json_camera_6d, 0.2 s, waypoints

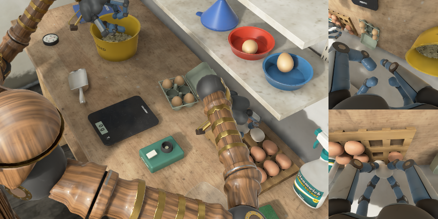R 255 52 1347, 45 38 81, 19 -92 33, 42, tips 0 -31 178, 30 -1 178, 0 31 178, -30 0 178. L -159 -303 1512, 70 52 48, -71 45 55, 15, tips 0 0 179, 35 0 132, 0 -34 132, -34 0 132. Camera 1122, 1 -68 -73
{"right": {"position": [0.255, 0.052, 1.347], "rotation": [-0.874, -0.002, 0.486, 0.187, -0.925, 0.332], "gripper": 0.042, "thumb": [0.000, -0.031, 0.178], "index": [0.030, -0.001, 0.178], "middle": [0.000, 0.031, 0.178], "ring": [-0.030, 0.000, 0.178]}, "left": {"position": [-0.159, -0.303, 1.512], "rotation": [-0.072, 0.725, -0.685, -0.708, 0.446, 0.547], "gripper": 0.015, "thumb": [0.000, 0.000, 0.179], "index": [0.035, 0.000, 0.132], "middle": [0.000, -0.034, 0.132], "ring": [-0.034, 0.000, 0.132]}}

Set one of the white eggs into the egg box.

{"right": {"position": [0.203, -0.003, 1.392], "rotation": [-0.871, -0.159, 0.464, 0.261, -0.951, 0.164], "gripper": 0.028, "thumb": [0.000, -0.024, 0.175], "index": [0.022, 0.000, 0.174], "middle": [0.000, 0.021, 0.173], "ring": [-0.022, -0.001, 0.174]}, "left": {"position": [-0.159, -0.303, 1.513], "rotation": [-0.063, 0.724, -0.687, -0.711, 0.451, 0.540], "gripper": 0.014, "thumb": [0.000, 0.000, 0.179], "index": [0.035, 0.000, 0.132], "middle": [0.000, -0.034, 0.133], "ring": [-0.034, 0.000, 0.132]}}
